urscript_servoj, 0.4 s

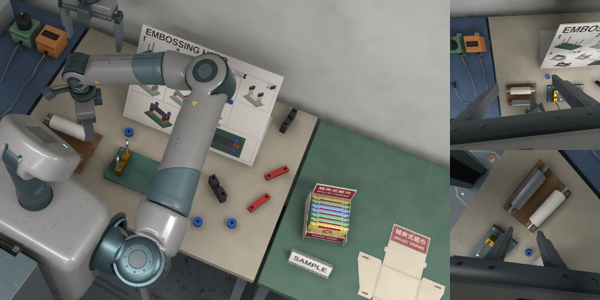R joints 108 -5 -102 109 -77 72 -20, 400 144 111, 0 -1 -100, 77 64 -1, 58. L joints 118 42 -97 106 -67 95 -103, 550 212 292, 0 0 -100, 22 -98 0, 128. Torso joints 634. Base. Camera -295 -490 1617, 48 16 -86, 47 -87 10
servoj([1.8802, -0.0929, -1.7874, 1.8957, -1.3406, 1.2585, -0.3437]) # right
rq_move(140) # right
servoj([2.0633, 0.7247, -1.6935, 1.8531, -1.1658, 1.6628, -1.7982]) # left
rq_move(0) # left
set_torso([0.634])
set_base([0.000, 0.000, 0.0000])

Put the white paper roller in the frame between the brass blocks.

servoj([1.8364, -0.2828, -1.8674, 1.6589, -1.3368, 1.1913, 0.1662]) # right
servoj([2.0644, 0.7226, -1.6935, 1.8543, -1.1657, 1.6632, -1.7956]) # left
set_base([0.000, 0.000, 0.0001])
